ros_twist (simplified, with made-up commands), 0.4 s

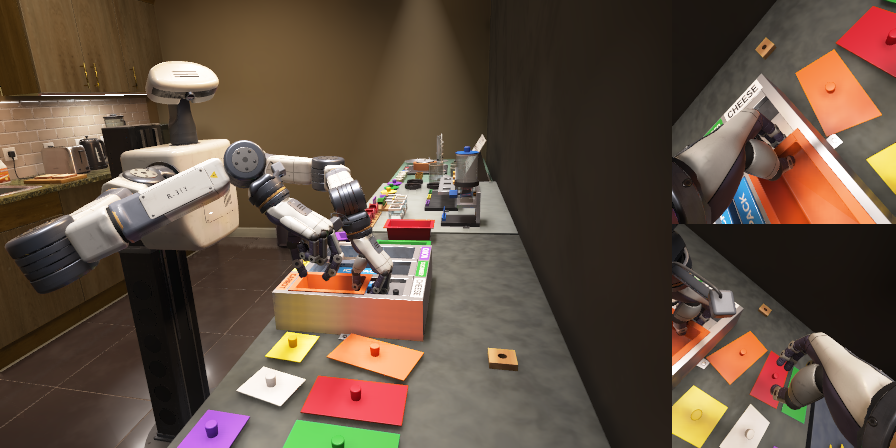R 520 -361 993, 0 0 -100, 100 1 0, 30, tips 15 24 124, 24 69 125, 6 69 125, -10 40 66, -21 39 60. L 563 -163 854, -33 3 -94, -93 14 33, 9, tips 14 -33 124, 19 -58 127, 4 -56 125, -13 -52 122, -27 -54 109. Base. Camera 760 -1043 1282, -26 92 -27, 96 26 -6

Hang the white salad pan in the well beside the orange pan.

right_twist: {linear: {x: 0.000, y: 0.000, z: 0.000}, angular: {x: 0.00, y: 0.00, z: 0.00}}
right_gripper: {position: 0.030}
right_thumb: {thumb_x: 0.000, thumb_y: 0.000, thumb_z: 0.000}
right_index: {index_x: 0.000, index_y: 0.000, index_z: 0.000}
right_middle: {middle_x: 0.000, middle_y: 0.000, middle_z: 0.000}
right_ring: {ring_x: 0.000, ring_y: 0.000, ring_z: 0.000}
right_little: {little_x: 0.000, little_y: 0.000, little_z: 0.000}
left_twist: {linear: {x: 0.002, y: 0.001, z: 0.005}, angular: {x: 0.00, y: 0.00, z: 0.00}}
left_gripper: {position: 0.039}
left_thumb: {thumb_x: 0.000, thumb_y: 0.015, thumb_z: 0.000}
left_index: {index_x: 0.006, index_y: -0.022, index_z: -0.002}
left_middle: {middle_x: 0.000, middle_y: -0.023, middle_z: 0.000}
left_ring: {ring_x: 0.001, ring_y: -0.026, ring_z: -0.001}
left_little: {little_x: 0.000, little_y: -0.035, little_z: -0.001}
cmd_vel: {linear: {x: 0.000, y: 0.000}, angular: {z: 0.000}}
